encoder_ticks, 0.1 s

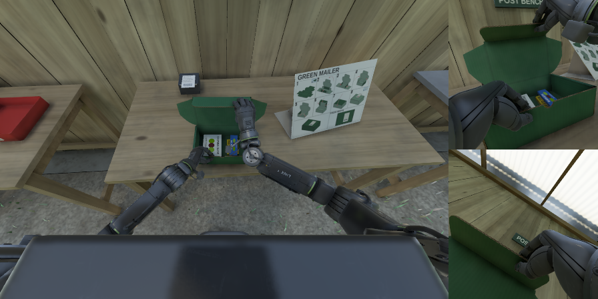R joints 27 29 -61 100 -89 -50 119, 565 -42 1074, 95 26 -17, 18 0 98, 0, tips 12 32 104, 18 43 105, 3 44 103, -12 43 102, -23 47 91. L joints -2 30 -35 114 1 -31 63, 448 55 893, 27 -58 -77, -95 -4 -31, 0, tips 13 -31 104, 19 -42 105, 5 -41 103, -9 -35 48, -18 -36 45. Torso joints 818. Base. Head 0 58. Camera 119 0 1474, 53 0 -85, 0 -100 0
2358,2373,1355,3190,1031,1478,3397,0,12,32,104,18,43,105,3,44,103,-12,43,102,-23,47,91,2021,2387,1647,3340,2057,1700,2761,0,13,-31,104,19,-42,105,5,-41,103,-9,-35,48,-18,-36,45,818,0,0,2048,2048,2707

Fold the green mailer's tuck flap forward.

2322,2403,1383,3310,1140,1493,3270,0,14,49,97,17,38,103,4,40,102,-10,35,99,-23,47,91,2014,2377,1654,3329,2049,1711,2766,0,14,-48,98,18,-35,102,4,-38,101,-9,-36,48,-19,-35,44,818,0,0,2048,2047,2707
